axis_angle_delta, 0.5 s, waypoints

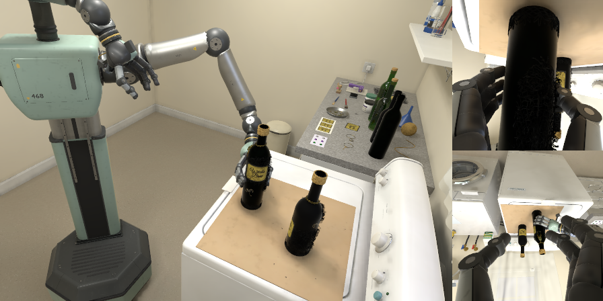R 323 275 389, 31 43 -85, -81 59 0, 54, tips 0 -36 145, 23 58 147, 0 36 147, -23 58 147. L 498 623 107, 84 -25 -48, 28 96 -1, 67, tips 0 45 145, 23 -39 147, 0 -40 147, -23 -37 146. Camera 1198 233 731, -78 31 -54, 31 95 8

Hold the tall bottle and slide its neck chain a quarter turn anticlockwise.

right position: -0.1 -0.1 0.0; gripper: 5.5; thumb: 0.0 0.0 0.0; index: 0.0 0.0 0.0; middle: 0.0 0.0 0.0; ring: 0.0 0.0 0.0
left position: -0.5 -0.9 2.5; rotation: 0.93 -0.34 -0.11 0.9; gripper: 5.2; thumb: 0.0 -2.3 -0.4; index: 0.0 1.5 -0.2; middle: 0.0 1.6 -0.2; ring: 0.0 1.2 -0.2
